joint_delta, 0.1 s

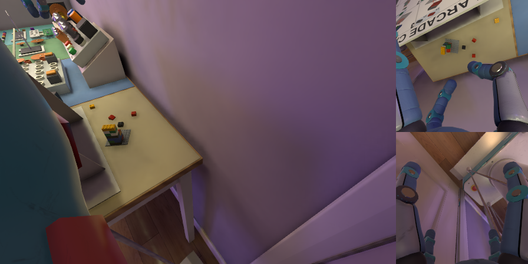R joints 11 39 -86 98 -164 60 172, 121 -222 671, -1 0 -100, 0 100 0, 126, tips 0 -73 123, 72 0 123, 0 72 123, -72 0 123. L joints 44 135 -80 117 121 -58 -91, 179 590 1116, -4 -9 -100, -26 96 -8, 26, tips 0 20 123, 96 0 109, 0 -20 124, -96 0 108. Torso joints 589. Base. Head 47 45. Camera 131 60 1186, 48 52 -71, 73 -68 0

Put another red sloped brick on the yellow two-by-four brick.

R500500500499500500500500i500500500r500500500 L475551445473530521558499t500499500i499500500m500500500r500500500 B500500500 E500500
